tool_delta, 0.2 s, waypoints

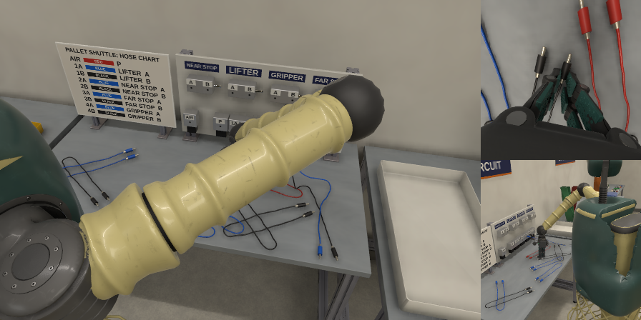R 21 864 861, -3 100 5, 87 0 49, 13. Base. Camera 1665, 2 65 76, 100 -3 0

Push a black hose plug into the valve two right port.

R500500498500500500487 B500500500
